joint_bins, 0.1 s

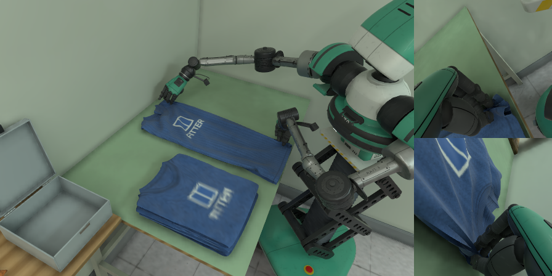R joints 68 63 -66 39 123 -49 -96, 592 -603 26, 30 -27 -91, 72 70 3, 2, tips 15 28 123, 21 46 124, 4 44 124, -12 47 121, -28 88 109. L joints 63 1 -88 104 77 -68 -35, 180 -195 25, 0 0 -100, 67 74 0, 1, tips 15 -36 125, 23 -53 126, 2 -51 126, -12 -47 121, -27 -61 109. Torso joints 232. Base. Camera 856 574 792, -29 -72 -63, -95 32 8

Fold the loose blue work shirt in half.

128 127 129 124 129 126 125 0 128 128 128 128 128 128 128 128 128 128 128 128 128 128 128 128 127 128 127 128 128 129 0 128 128 128 128 128 128 128 128 128 128 128 128 128 128 128 128 128 128 128
